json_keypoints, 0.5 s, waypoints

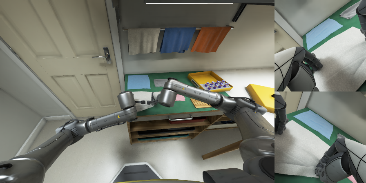R 533 -148 16, 4 6 -100, 100 -4 3, 0, tips 19 51 131, 19 63 136, 6 55 131, -11 56 131. L 537 10 15, 2 -3 -100, -100 -3 -2, 73, tips 11 -6 133, 25 -95 136, 7 -96 135, -12 -96 131. Base. Head -4 45. Camera 135 -6 564, 70 -4 -71, -6 -100 0
{"right": {"points": [529.0, -155.3, 135.5, 523.3, -147.6, 15.5, 543.2, -148.3, 16.2], "thumb": [18.9, 51.2, 130.9], "index": [18.9, 63.3, 136.0], "middle": [5.6, 54.9, 131.1], "ring": [-11.3, 55.6, 131.4]}, "left": {"points": [533.7, 14.0, 135.3, 490.1, 8.9, 14.4, 583.1, 11.8, 16.5], "thumb": [11.4, -6.1, 133.0], "index": [25.2, -95.3, 135.7], "middle": [6.7, -95.5, 135.1], "ring": [-11.6, -96.0, 131.5]}, "base": [0.0, 0.0, 0.000], "head": [-0.064, 0.792]}

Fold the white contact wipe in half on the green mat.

{"right": {"points": [529.3, -155.6, 133.7, 523.2, -147.9, 13.7, 543.2, -148.7, 14.3], "thumb": [21.0, 72.6, 119.5], "index": [21.3, 41.4, 127.1], "middle": [5.8, 54.2, 130.9], "ring": [-11.3, 55.9, 131.4]}, "left": {"points": [532.6, 14.1, 133.0, 508.9, 9.5, 12.3, 563.6, 11.3, 13.9], "thumb": [13.2, -26.3, 131.9], "index": [24.3, -82.4, 135.0], "middle": [6.7, -86.2, 134.7], "ring": [-11.5, -88.3, 131.5]}, "base": [0.0, 0.2, 0.000]}
